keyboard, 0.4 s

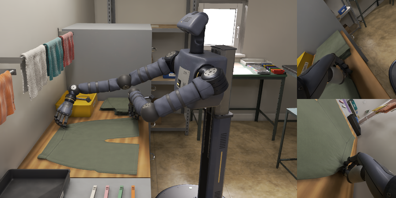R -494 713 1561, -33 94 -11, 2 -11 -99, 0, tips 24 48 120, 26 62 126, 4 54 123, -12 53 122, -28 55 110. L -63 717 1682, -1 100 0, 2 0 -100, 0, tips 9 -49 120, 21 -52 124, 5 -61 126, -13 -53 122, -28 -54 110. Base. Camera 731, 0 33 94, 100 -1 0

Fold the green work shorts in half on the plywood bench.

R> r1 thumb 0 1 0 index 0 -2 -1
